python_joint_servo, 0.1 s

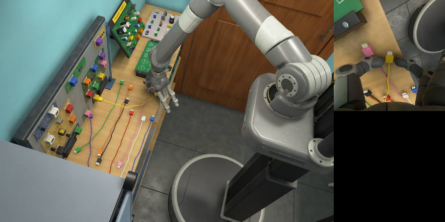R joints 43 77 25 92 126 -33 58, 539 -192 803, -2 1 -100, -90 44 3, 25, tips 0 -25 157, 30 125 157, 0 23 160, -30 125 157. Torso joints 986. Base. Camera 341 651 1946, 8 -56 -83, -94 -31 11
arm.servo_j([0.743, 1.350, 0.439, 1.603, 2.190, -0.569, 1.017])
arm.gripper.move(0.025)
arm.move_thumb(0.000, -0.025, 0.157)
arm.move_index(0.030, 0.125, 0.157)
arm.move_middle(0.000, 0.023, 0.160)
arm.move_ring(-0.030, 0.125, 0.157)
torso.move(0.986)
base.move(0.000, 0.000, 0.000)

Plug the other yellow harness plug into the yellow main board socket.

arm.servo_j([0.746, 1.358, 0.443, 1.596, 2.198, -0.578, 1.010])
arm.gripper.move(0.024)
arm.move_thumb(0.000, -0.023, 0.158)
arm.move_index(0.030, 0.125, 0.156)
arm.move_middle(0.000, 0.021, 0.160)
